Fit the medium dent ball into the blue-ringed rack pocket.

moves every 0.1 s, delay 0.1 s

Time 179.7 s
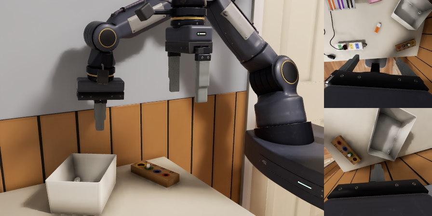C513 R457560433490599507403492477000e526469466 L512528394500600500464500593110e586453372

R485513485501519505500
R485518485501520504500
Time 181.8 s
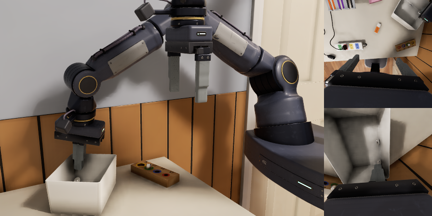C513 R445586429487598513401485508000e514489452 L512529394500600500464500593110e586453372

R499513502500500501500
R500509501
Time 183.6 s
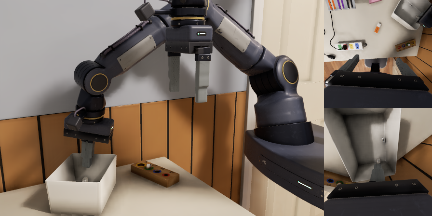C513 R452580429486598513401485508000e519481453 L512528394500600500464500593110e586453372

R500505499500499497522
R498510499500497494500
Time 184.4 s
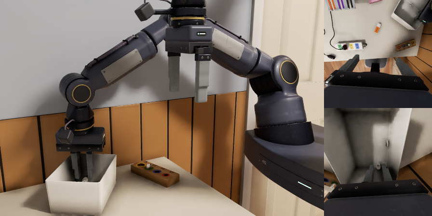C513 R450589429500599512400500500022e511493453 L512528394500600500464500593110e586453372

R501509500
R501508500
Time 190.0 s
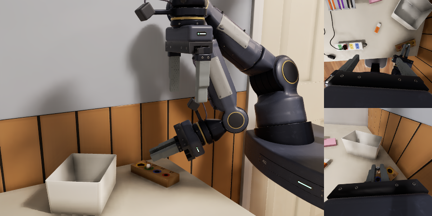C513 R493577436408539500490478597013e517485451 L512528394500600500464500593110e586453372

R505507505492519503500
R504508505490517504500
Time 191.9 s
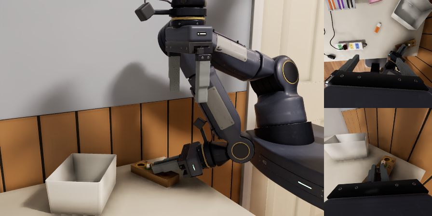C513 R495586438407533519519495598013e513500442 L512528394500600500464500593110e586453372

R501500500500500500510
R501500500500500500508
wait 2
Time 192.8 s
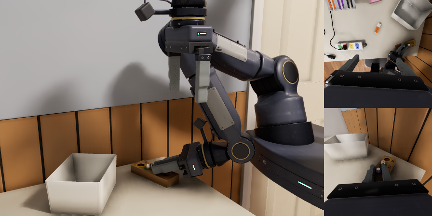C513 R495586438407532519519496598020e513500442 L512528394500600500464500593110e586453372

R502484501
R505477499501500498500
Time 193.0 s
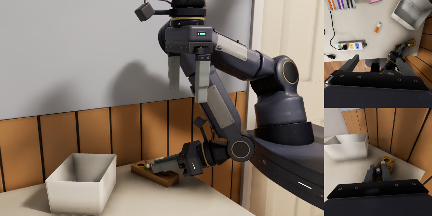C513 R495583438407533519519496598021e513497443 L512529394500600500464500593110e586453372

R510473498503500495500
R514469497504500494500
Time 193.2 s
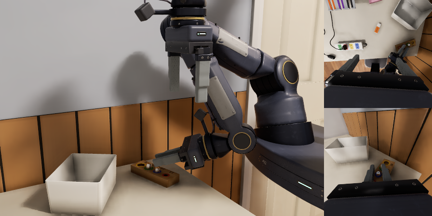C513 R496578438409535520519493598021e516490446 L512528394500600500464500593110e586453372

R517467497504501493500
R512478498502501495500
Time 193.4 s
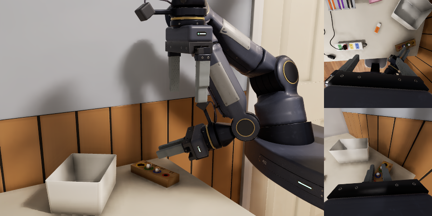C513 R501570437411540522519489598021e519482449 L512528394500600500464500593110e586453372

R505491500501500498500
hold
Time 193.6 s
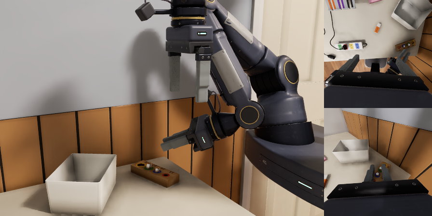C513 R501569437411541521518488598021e521479451 L512528394500600500464500593110e586453372

hold
R501499500
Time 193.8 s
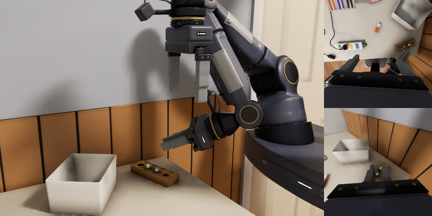C513 R501569437411541521518488598021e521479451 L512529394500600500464500593110e586453372

hold
hold
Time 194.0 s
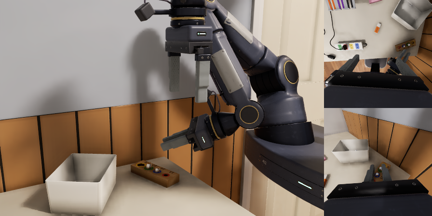C513 R501569437411541522518488598021e521479451 L512528394500600500464500593110e586453372

hold
hold
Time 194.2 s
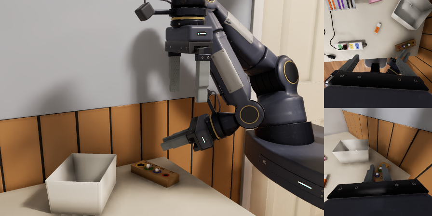C513 R501569437411541522518488598021e521479451 L512528394500600500464500593110e586453372

hold
hold
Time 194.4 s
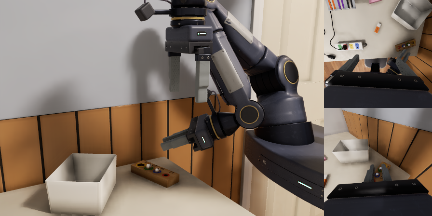C513 R501569437411541522518488598021e521479451 L512528394500600500464500593110e586453372

hold
hold
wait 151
done
